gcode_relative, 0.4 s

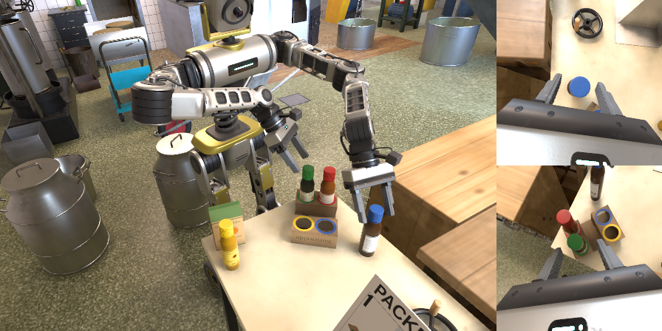R 412 -46 186, 52 25 -82, 43 -90 0, 65. L 651 -29 144, 53 -21 -82, -38 -93 0, 64. Base. Camera 898 -568 696, -66 47 -59, 61 79 -7

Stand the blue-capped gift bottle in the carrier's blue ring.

T1 G91 G1 X2.1 Y-93.3 Z29.8 A0.1 B-0.2 C-13.9 S64.5
T2 G91 G1 X5.6 Y-2.3 Z-9.1 A-0.4 B0.2 C-0.1 S9.9
